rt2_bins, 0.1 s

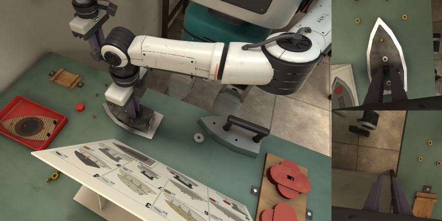R 305 -357 53, 0 0 -100, 99 13 0, 20. L 436 -115 47, -2 0 -100, -99 -13 2, 14. Base. Camera 666 118 580, -46 -24 -86, -52 85 4

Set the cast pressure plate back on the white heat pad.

0 128 128 128 128 128 128 215 128 128 126 128 128 128 255 128 128 128
